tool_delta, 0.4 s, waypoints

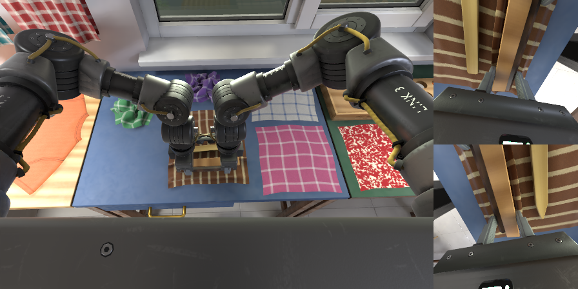R 33 660 279, 0 100 -5, -5 5 100, 42. L -94 660 273, 0 100 -5, 5 -5 -100, 42. Base. Head 0 62. Camera 1474, 0 88 47, 100 0 0

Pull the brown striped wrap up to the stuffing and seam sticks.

R501489501530500500497 L500511501470500500498 E499500
